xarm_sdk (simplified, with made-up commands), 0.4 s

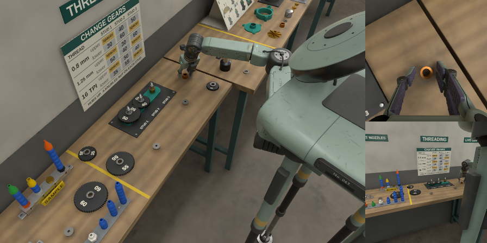R 833 -162 30, 35 -10 -93, -26 -97 0, 47. Base. Camera -24 648 1015, 48 -44 -76, -68 -73 0
arm.set_servo_cartesian([832.6, -161.9, 30.5, 179.9, -21.5, -15.0])
arm.set_gripper_position(336)
base.move(0.0, 0.0, 0.0)

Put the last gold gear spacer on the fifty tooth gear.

arm.set_servo_cartesian([832.5, -162.3, 29.7, 179.9, -21.5, -15.0])
arm.set_gripper_position(124)
base.move(-0.2, 0.1, 0.0)
